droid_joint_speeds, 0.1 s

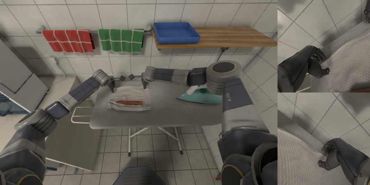R joints 15 85 -114 61 -122 44 -111, 666 -80 913, 3 -1 -100, 100 1 3, 37, tips 15 21 124, 21 73 125, 4 74 125, -12 74 122, -28 76 109. L joints 28 61 -78 69 33 -62 46, 646 142 912, 1 0 -100, -100 -3 -1, 38, tips 15 -20 124, 21 -74 125, 4 -73 125, -13 -74 122, -28 -76 109. Torso joints 638. Base. Camera 112 -5 1495, 64 -4 -77, -7 -100 0

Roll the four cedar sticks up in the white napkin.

[-0.03, -0.09, -0.04, -0.08, -0.06, -0.06, 0.04, 0.61, 0.000, 0.000, 0.000, 0.000, 0.000, 0.000, 0.000, 0.000, 0.000, 0.000, 0.000, 0.000, 0.000, 0.000, 0.000, 0.03, -0.13, -0.02, -0.02, -0.15, 0.13, 0.14, 0.60, 0.000, 0.000, 0.000, 0.000, 0.000, 0.000, 0.000, 0.000, 0.000, 0.000, 0.000, 0.000, 0.000, 0.000, 0.000, -0.001, 0.000, 0.000, 0.00]
